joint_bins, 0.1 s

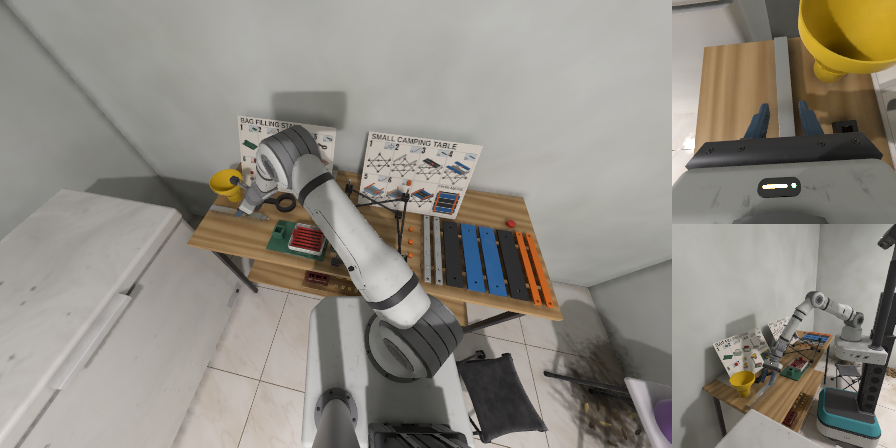R joints -41 61 84 91 24 59, 555 547 55, 13 66 -74, 98 -20 0, 42. Torso joints 511. Base. Camera -6 151 790, 55 1 -83, 1 -100 0

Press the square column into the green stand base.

127 133 122 127 127 131 97 128 128 128 128
